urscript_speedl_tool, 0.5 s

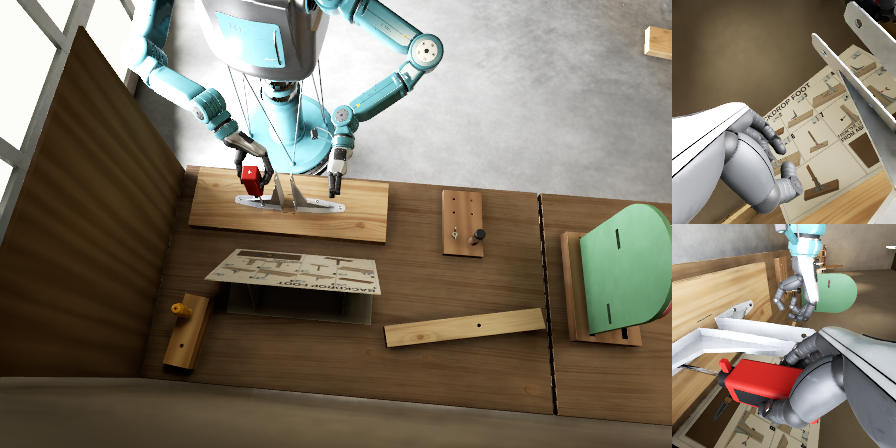R -216 1083 507, -4 71 -70, 100 -3 -9, 36, tips 17 19 125, 21 69 125, 4 71 124. L -5 1146 487, -12 70 -70, 0 71 70, 5, tips 18 -33 106, 18 -62 107, 6 -44 74. Base. Camera 1294, 1 94 33, 100 -1 0

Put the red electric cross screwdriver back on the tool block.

speedl(in_tool([-0.003, 0.000, -0.003, -0.14, 0.01, -0.14]), a=5) # right
rq_move(200) # right
set_thumb([-0.002, -0.001, 0.001]) # right
set_index([0.000, -0.003, 0.000]) # right
set_middle([0.000, 0.000, 0.000]) # right
speedl(in_tool([0.000, 0.000, 0.000, 0.00, 0.00, 0.00]), a=5) # left
rq_move(241) # left
set_thumb([0.000, 0.000, 0.000]) # left
set_index([0.000, 0.000, 0.000]) # left
set_middle([0.000, 0.000, 0.000]) # left
set_base([0.000, 0.000, 0.000])
